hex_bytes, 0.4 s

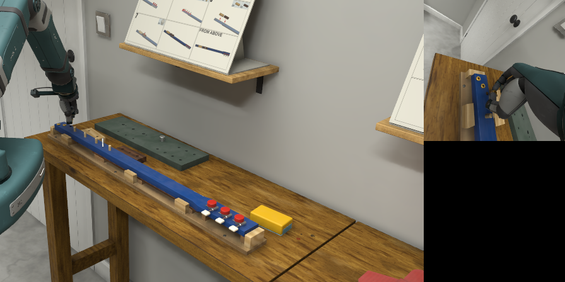R -426 614 1532, 9 100 4, -9 -3 100, 1, tips 18 34 106, 19 56 108, 7 44 67. Base. Camera 1547, 2 39 92, 100 -5 0

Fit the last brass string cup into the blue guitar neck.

83180B83F76780F806FFF800800800800800800800800800800800800
